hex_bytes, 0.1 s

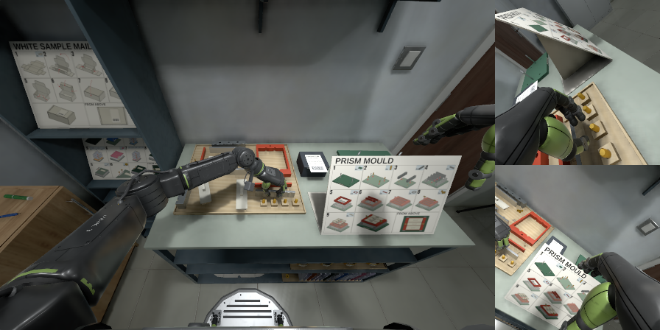R 377 220 228, 0 100 0, -1 0 100, 96, tips 15 -12 123, 21 106 124, 4 106 125, -13 107 122, -28 104 102. L 104 558 382, 8 100 0, -100 8 0, 22, tips 15 -28 125, 24 -65 126, 6 -65 125, -10 -40 66, -21 -39 59. Base. Head 0 46. Camera 1430, 0 72 70, 100 0 0

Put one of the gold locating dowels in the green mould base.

8008008008008008000008008008008008008008008008008008008008008008008407EA85B8198017E3C5F800800800800800800800800800800800800800800800800800800800800
